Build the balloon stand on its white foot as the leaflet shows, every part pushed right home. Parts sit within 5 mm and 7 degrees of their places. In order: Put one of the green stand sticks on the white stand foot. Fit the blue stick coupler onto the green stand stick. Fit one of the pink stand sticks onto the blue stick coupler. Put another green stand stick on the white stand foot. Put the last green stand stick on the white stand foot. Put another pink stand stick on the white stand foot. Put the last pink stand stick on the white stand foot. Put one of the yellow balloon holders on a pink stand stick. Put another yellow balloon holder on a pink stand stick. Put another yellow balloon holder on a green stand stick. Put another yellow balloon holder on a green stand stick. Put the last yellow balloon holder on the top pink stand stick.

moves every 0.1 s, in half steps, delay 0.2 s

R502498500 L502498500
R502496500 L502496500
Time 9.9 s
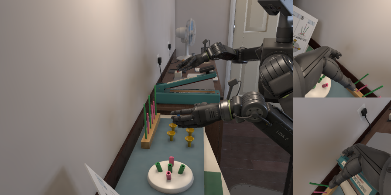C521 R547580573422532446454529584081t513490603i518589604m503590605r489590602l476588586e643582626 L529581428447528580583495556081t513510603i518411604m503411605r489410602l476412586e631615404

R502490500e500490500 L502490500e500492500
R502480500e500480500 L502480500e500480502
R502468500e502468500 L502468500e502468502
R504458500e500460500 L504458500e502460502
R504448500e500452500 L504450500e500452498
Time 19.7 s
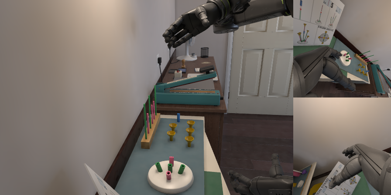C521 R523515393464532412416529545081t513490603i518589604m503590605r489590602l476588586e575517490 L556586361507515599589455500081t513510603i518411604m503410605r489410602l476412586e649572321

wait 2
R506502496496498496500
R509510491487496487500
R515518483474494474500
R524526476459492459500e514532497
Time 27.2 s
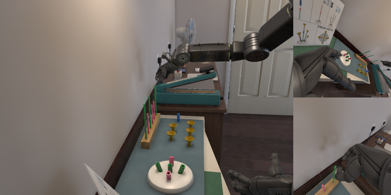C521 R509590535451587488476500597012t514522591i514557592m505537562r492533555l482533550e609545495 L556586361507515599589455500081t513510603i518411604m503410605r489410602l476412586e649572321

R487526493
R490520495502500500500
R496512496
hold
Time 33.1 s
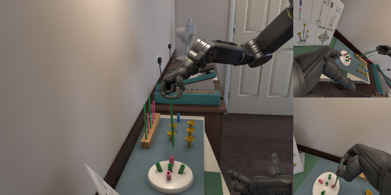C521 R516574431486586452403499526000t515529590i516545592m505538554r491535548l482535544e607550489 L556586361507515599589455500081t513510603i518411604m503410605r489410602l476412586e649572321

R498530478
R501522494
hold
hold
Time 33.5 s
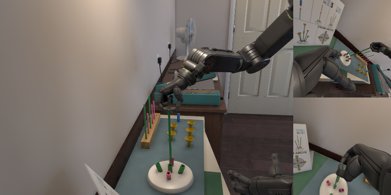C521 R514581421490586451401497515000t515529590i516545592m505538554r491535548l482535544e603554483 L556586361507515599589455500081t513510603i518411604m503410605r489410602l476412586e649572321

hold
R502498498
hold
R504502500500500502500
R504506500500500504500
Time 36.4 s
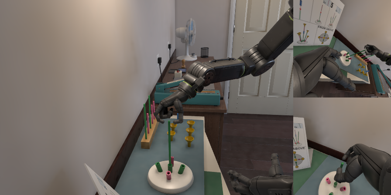C521 R514590422488585449401496516017t514519590i514559592m505537559r491534552l481533546e606556482 L556586361507515599589455500081t513510603i518411604m503410605r489410602l476412586e649572321

R502488504m500500501
R505470514m500500501r500500502
R508456527500502500500l500501501
R513452541500506500500r500500501
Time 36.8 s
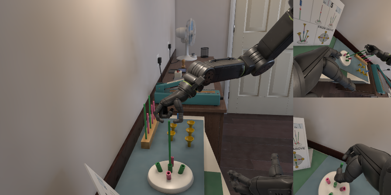C521 R514589422488585449401496516017t514519591i514560592m505537562r491534554l482532549e606556482 L556586361507515599589455500081t513510603i518411604m503410605r489410602l476412586e649572321

R519464563500514500500e526470544
R525484586500524498500l500500501e546470546
R531500606500532498500e562474543
R535510613500536498500e571478536
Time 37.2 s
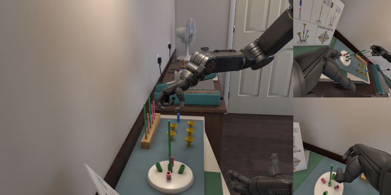C521 R517582434484585450403496524017t514519591i514560592m505537562r491534555l482533550e611550490 L556586361507515599589455500081t513510603i518411604m503410605r489410602l476412586e649572321

R538516615500538498500
R538520615500538498500
R538526615502538498500
R538530615502536498500
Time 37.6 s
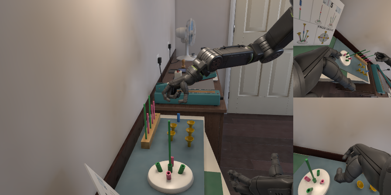C521 R522584452476585453409497542017t514519591i514560592m505537562r491534555l482533550e621547495 L556586361507515599589455500081t513510603i518411604m503410605r489410602l476412586e649572321

R537536613502536498500
R535540611502536498500
R535544611502538500500e547510484
R535548609502538500500
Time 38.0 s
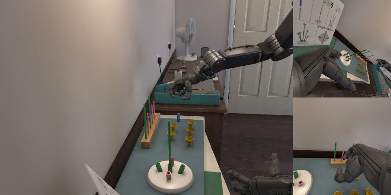C521 R528589473467585460421498561017t514519591i514560592m505537562r491534555l482533550e633546496 L556586361507515599589455500081t513510603i518411604m503410605r489410602l476412586e649572321

R533552608500536498500
R531556606500536498500
R529562606502536498500
R526566602502536498500
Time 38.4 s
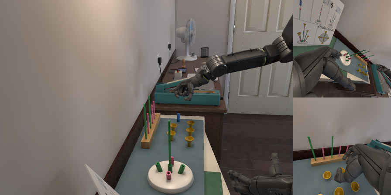C521 R534598493460585467436499577017t514519591i514560592m505537562r491534555l482533550e640547494 L556586361507515599589455500081t513510603i518411604m503410605r489410602l476412586e649572321

R524570600502536498500
R520572597502536498500e476532472
R516574591502536498500
R513572585502534498500
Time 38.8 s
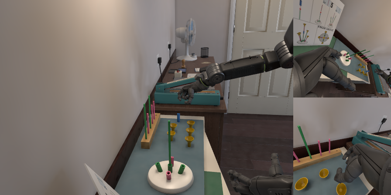C521 R538610512454586477454500589017t514519591i514560592m505537562r491534555l482533550e641552489 L556586361507515599589455500081t513510603i518411604m503410605r489410602l476412586e649572321

R508564570500528498500
R506550550500520498500
R504532530502514500500
R503516514502508500500
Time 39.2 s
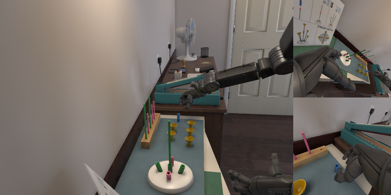C521 R539623528452586486473501596017t514519591i514560592m505537562r491534555l482533550e631557485 L556586361507515599589455500081t513510603i518411604m503410605r489410602l476412586e649572321

hold
hold
hold
R494514495
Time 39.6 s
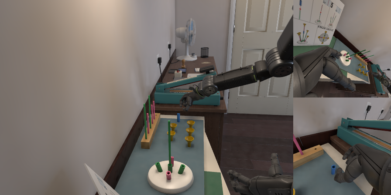C521 R539625530451586488476500597017t514519591i514560592m505537562r491534555l482533550e629558483 L556586361507515599589455500081t513510603i518411604m503410605r489410602l476412586e649572321

R485528491
R481536490
R481532492
R485528493
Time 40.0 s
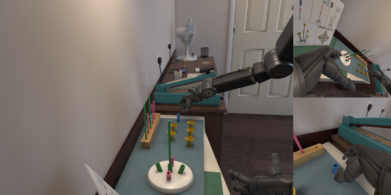C521 R538629530451586488476500597017t514519591i514560592m505537562r491534555l482533550e627559482 L556586361507515599589455500081t513510603i518411604m503410605r489410602l476412586e649572321

R490522495
R494514497
hold
hold
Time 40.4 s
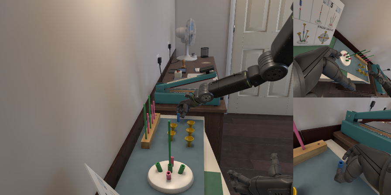C521 R534634529451586488476500597017t514519591i514560592m505537562r491534555l482533550e619561479 L556586361507515599589455500081t513510603i518411604m503410605r489410602l476412586e649572321

hold
Rt500503500i500497500
Rt501505500i501495500
Ri501495500
Ri501495500
Rt500502500i500495500
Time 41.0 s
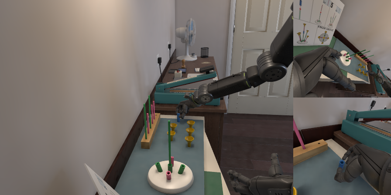C521 R534635529451587488476500597014t514521591i514557592m505537562r491534555l482533550e619561479 L556586361507515599589455500081t513510603i518411604m503410605r489410602l476412586e649572321

Rt500502500i500495500
Rt500502500i500495500
Rt500503500i501495500
Rt500503500i501495500
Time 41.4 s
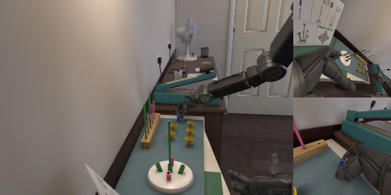C521 R534635529451587488476500597007t515524591i515551592m505537562r491534555l482533550e619561479 L556586361507515599589455500081t513510603i518411604m503410605r489410602l476412586e649572321

Rt500500499i500499499
Rt500502498i500497497m500500498r500500499l500500498
Rt500503498m500500497r500500497l501500498
Rt501505498i501496498
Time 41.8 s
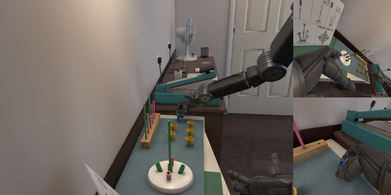C521 R534634529451587488476500597004t515526591i516548593m505537562r491534555l482533550e619561479 L556586361507515599589455500081t513510603i518411604m503410605r489410602l476412586e649572321

Rm500500497l501501498
R502494500r500500498
R502478500t500504499m500500497r500500498l500500498
R504462498r500500498l500500498
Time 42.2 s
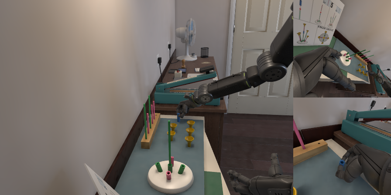C521 R534635529451587488476500597004t515526590i516548591m505537559r491534552l482533548e619561479 L556586361507515599589455500081t513510603i518411604m503410605r489410602l476412586e649572321

R504454498
R502456498i500495498m500500498r500501498l500501498
R502470498
R502486498
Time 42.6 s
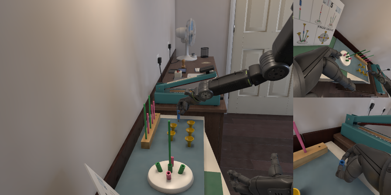C521 R534629529451587488477500597004t515526590i516548592m505537556r492534550l482533546e623560480 L556586361507515599589455500081t513510603i518411604m503410605r489410602l476412586e649572321

hold
hold
R498490480500496500500e508496505
R492482456500490500500
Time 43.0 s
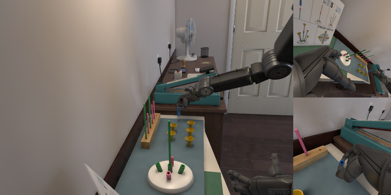C521 R534626529451587488476500597004t514526590i515548592m505537555r492535549l482534544e625560481 L556586361507515599589455500081t513510603i518411604m503410605r489410602l476412586e649572321

R488470431498482500500
R483460411498478502500
R482450399496474502500
R481446393496472502500
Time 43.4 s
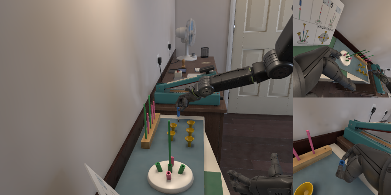C521 R533623522452587485471500596004t514526590i515548592m505537555r492535549l482534544e627560481 L556586361507515599589455500081t513510603i518411604m503410605r489410602l476412586e649572321

R481442391496472502500
R481438393496472502500e515490513
R481434393496472502500e507488517
R483434395498472502500e501488518
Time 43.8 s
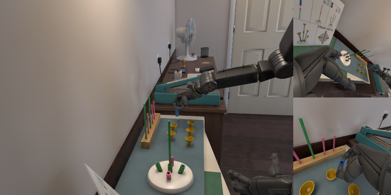C521 R529614504454586477457501590004t514526590i515548592m505537555r492535549l482534544e632559481 L556586361507515599589455500081t513510603i518411604m503410605r489410602l476412586e649572321

R483432397498472502500
R484430399498472502500
R484428399498472502500
R484428399498472502500
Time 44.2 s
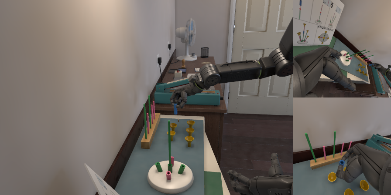C521 R525601482459585468441501580004t514526590i515548592m505537555r492535549l482534544e633558484 L556586361507515599589455500081t513510603i518411604m503410605r489410602l476412586e649572321

R483430397498470502500
R483430397498470502500e457490512
R483432397498468500500
R481434395498468500500
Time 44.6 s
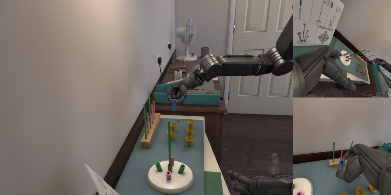C521 R522590466463585462429501571004t514526590i515548592m505537555r492535549l482534544e629557485 L556586361507515599589455500081t513510603i518411604m503410605r489410602l476412586e649572321

R481438393500466502500
R481444389500464502500
R479458389500462502500
R477472392500462502500
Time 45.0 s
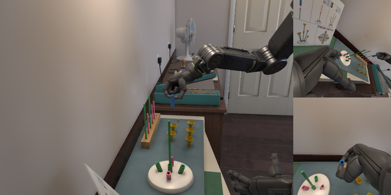C521 R519578447471584455417501556004t514526590i515548592m505537555r492535549l482534544e619556485 L556586361507515599589455500081t513510603i518411604m503410605r489410602l476412586e649572321

R480492407502466502500
R484510429502472502500
R492524456500482502500
R498528480
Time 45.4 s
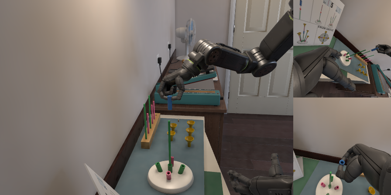C521 R515573428480585451407499536004t514526590i515548592m505537555r492535549l482534544e608557481 L556586361507515599589455500081t513510603i518411604m503410605r489410602l476412586e649572321

R501520494
hold
hold
hold
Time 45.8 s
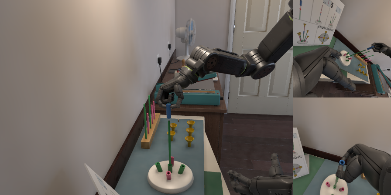C521 R514578423484585450404498528004t514526590i515548592m505537555r492535549l482534544e606558479 L556586361507515599589455500081t513510603i518411604m503410605r489410602l476412586e649572321

R502504500498500500500
R502508500
R502510500
R502510500
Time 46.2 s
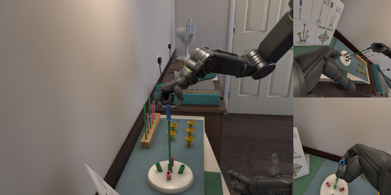C521 R514579423484585449404499528004t514526590i515548592m505537555r492535549l482534544e606558478 L556586361507515599589455500081t513510603i518411604m503410605r489410602l476412586e649572321

R502512500
R504516498
R504518498
R504520496
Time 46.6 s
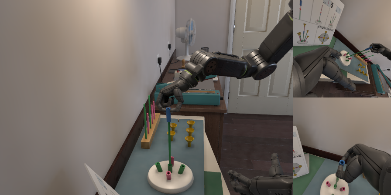C521 R514581423484584449404499528004t514526590i515548592m505537555r492535549l482534544e607559478 L556586361507515599589455500081t513510603i518411604m503410605r489410602l476412586e649572321

R502520496
R502520498
R502512498
hold
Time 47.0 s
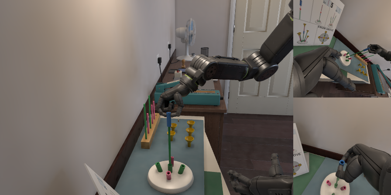C521 R514585422484584449404499528004t514526590i515548592m505537555r492535549l482534544e608560477 L556586361507515599589455500081t513510603i518411604m503410605r489410602l476412586e649572321

hold
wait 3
Rt501503499i501497498r500501499
Rt500501500i500499500r500500499
Rt500499500i500501500r500499500
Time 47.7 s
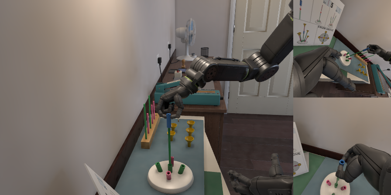C521 R514586422484584449404499528004t515526590i515548592m505537555r492535549l482534544e608560477 L556586361507515599589455500081t513510603i518411604m503410605r489410602l476412586e649572321

Rt500498500i500501500r500500501
Rt500498500i500502500
Rt500497500i500503500
Rt499495500i499507500m500500501r500500501l500500501
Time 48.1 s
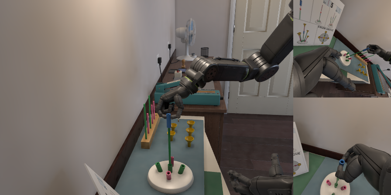C521 R514586422484584449404499528006t515525590i515549592m505537555r492535549l482534544e608560477 L556586361507515599589455500081t513510603i518411604m503410605r489410602l476412586e649572321

R504498500t499493501i499510500m500500504r500499502l500499502
Rt499497500i499508500m500500505r500498503l501498503
Rm500500505r500498503
R502496502m500500504r500499503l501499502
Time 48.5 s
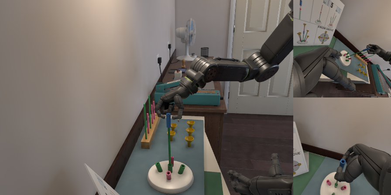C521 R514586422484584449404499528014t514520590i515555592m505537556r492535550l482534545e608560477 L556586361507515599589455500081t513510603i518411604m503410605r489410602l476412586e649572321

R505480508e495488516
R508462519l500500501
R507452534500502500500r500500501l500500501
R506452550500506500500
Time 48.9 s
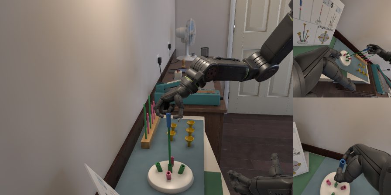C521 R514585423484584449404499528017t514519590i514560592m505537562r492533554l483532548e608560477 L556586361507515599589455500081t513510603i518411604m503410605r489410602l476412586e649572321

R502462574500514498500r500501501
R498474596500520498500l500501501
R495488611500526498500
R494496617502528500500
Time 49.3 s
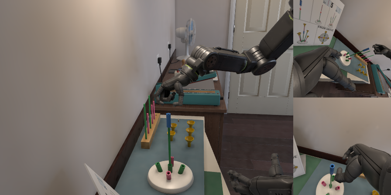C521 R515577431482584450405499532017t514519590i514560592m505537562r492533555l482532549e609555484 L556586361507515599589455500081t513510603i518411604m503410605r489410602l476412586e649572321

R494502619502528500500
R494506619502528500500
R494514617502528498500
R494520617502528498500
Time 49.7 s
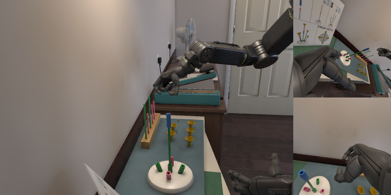C521 R513576455474585454413500549017t514519590i514560592m505537562r492534555l482533550e616550492 L556586361507515599589455500081t513510603i518411604m503410605r489410602l476412586e649572321

R493526615504528498500e513488513
R493530615504528500500e509492509
R493536613504528500500e504496504
R495542613502528500500
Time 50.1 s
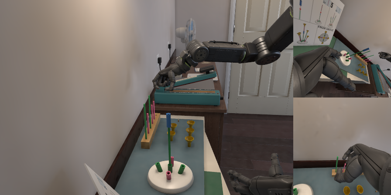C521 R511580476468585459422501563017t514519590i514560592m505537562r492534555l482533550e619547495 L556586361507515599589455500081t513510603i518411604m503410605r489410602l476412586e649572321

R495548609502528498500
R495552607502528498500
R495554605504526500500
R494558601504526500500
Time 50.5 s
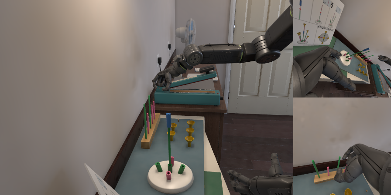C521 R510586495462586465432501574017t514519590i514560592m505537562r492534555l482533550e618547495 L556586361507515599589455500081t513510603i518411604m503410605r489410602l476412586e649572321

R496558595504524500500
R497556583502522498500
R497544564502516498500
R500532544502512500500
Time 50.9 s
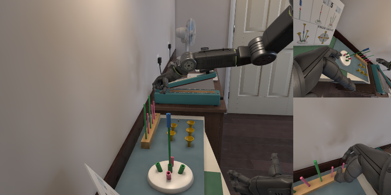C521 R508597514458586472445500583017t514519590i514560592m505537562r492534555l482533550e614549492 L556586361507515599589455500081t513510603i518411604m503410605r489410602l476412586e649572321

R500518522
R503508508
R502500500502502500500
hold
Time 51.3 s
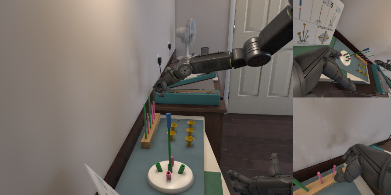C521 R508604524456586475451500587017t514519590i514560592m505537562r492534555l482533550e609549491 L556586361507515599589455500081t513510603i518411604m503410605r489410602l476412586e649572321

hold
R494514495t500503501i500497500
R487528491t500503500i500496499
R483536487t501511497i502489496m500500498r500500498l500500499
